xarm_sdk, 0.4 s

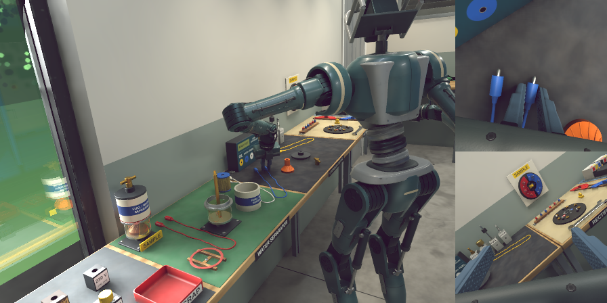R 279 -341 188, 96 26 -7, 22 -91 -34, 110. L 370 311 15, 33 -6 -94, -17 -98 0, 17. Base. Camera -924 919 567, 90 -30 -31, -34 -93 -10
right.set_servo_cartesian([279.1, -341.2, 188.0, -101.7, -69.7, -63.9])
right.set_gripper_position(850)
left.set_servo_cartesian([370.4, 311.3, 15.3, 179.8, -19.7, -9.9])
left.set_gripper_position(133)
base.move(0.0, 0.0, 0.0)

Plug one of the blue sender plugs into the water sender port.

left.set_servo_cartesian([370.5, 308.0, 19.8, 179.7, -19.7, -9.9])
left.set_gripper_position(2)
base.move(-0.1, 0.0, 0.0)
